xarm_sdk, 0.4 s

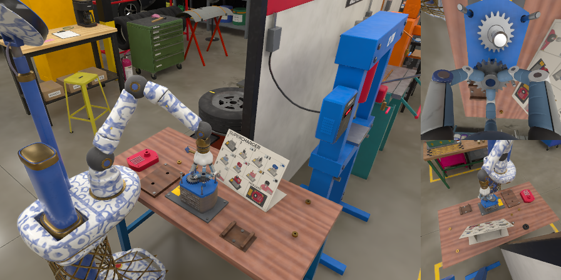R 380 -299 193, -1 0 -100, 90 -44 0, 26, tips 0 -21 132, 18 11 131, -18 10 131. Base. Camera -464 -991 1124, 66 51 -55, 61 -79 0
arm.set_servo_cartesian([380.2, -298.8, 192.9, -179.8, 0.3, 64.1])
arm.set_gripper_position(153)
arm.move_thumb(0.0, -21.0, 131.7)
arm.move_index(17.6, 10.5, 131.4)
arm.move_middle(-18.1, 10.3, 131.3)
base.move(0.0, 0.0, 0.0)

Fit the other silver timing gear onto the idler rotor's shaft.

arm.set_servo_cartesian([380.0, -298.1, 187.9, -179.5, 0.3, 63.3])
arm.set_gripper_position(64)
arm.move_thumb(0.0, -4.1, 119.7)
arm.move_index(-4.3, -2.5, 112.4)
arm.move_middle(4.0, -2.6, 112.3)
base.move(0.0, 0.1, 0.0)
